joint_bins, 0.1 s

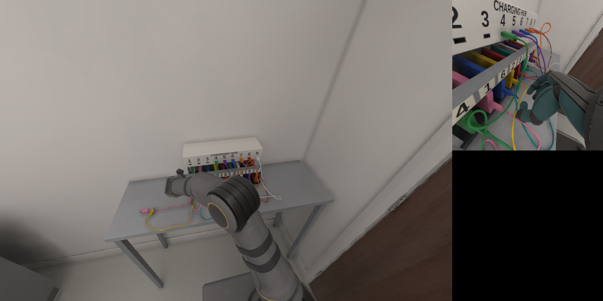R joints -30 33 6 95 -54 68 165, 520 139 957, 49 -1 -87, -2 -100 0, 10, tips 14 23 90, 14 56 92, 6 36 62. Torso joints 555. Base. Camera 25 141 1543, 79 -17 -59, -21 -98 0

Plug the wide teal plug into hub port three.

128 131 127 126 127 127 129 32 128 128 128 128 128 128 128 128 128 128 128 128 128
